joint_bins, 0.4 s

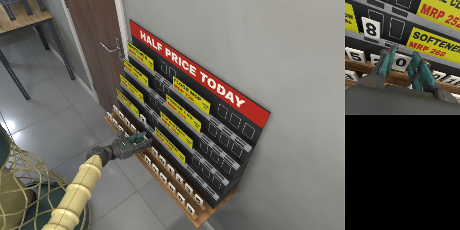R joints 77 22 74 111 -6 42 89, 703 243 110, 61 71 -34, 76 -65 1, 39. Torso joints 655. Base. Camera 939 -358 989, -11 66 -74, 99 17 -1

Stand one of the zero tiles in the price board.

129 131 139 139 124 133 133 68 128 128 128 128
